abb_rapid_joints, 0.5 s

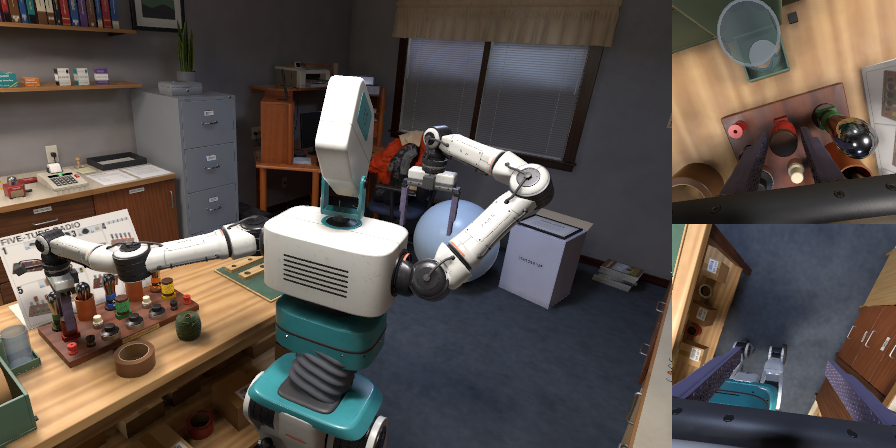R joints 148 36 -108 103 -42 98 -117, 340 -150 406, 0 0 -100, 0 -100 0, 128. L joints 97 143 -93 55 -96 88 -110, -193 744 85, 0 0 -100, 38 92 0, 50. Torso joints 386. Base. Camera -876 -411 884, 85 38 -37, 43 -90 5
T_ROB_R: MoveAbsJ [147.8,35.9,-108.3,103.3,-41.9,97.9,-116.9], vmax, fine, tool0;
T_ROB_R: g_MoveTo 128.0;
T_ROB_L: MoveAbsJ [97.5,143.2,-93.1,55.0,-95.7,87.6,-110.3], vmax, fine, tool0;
T_ROB_L: g_MoveTo 50.2;
Set_torso [385.5];
Set_base [0.0,0.0,0.0];

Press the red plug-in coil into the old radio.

T_ROB_R: MoveAbsJ [147.7,36.0,-108.4,103.7,-42.1,97.5,-116.8], vmax, fine, tool0;
T_ROB_L: MoveAbsJ [88.4,142.6,-82.9,56.3,-92.4,95.7,-108.7], vmax, fine, tool0;
Set_torso [388.2];
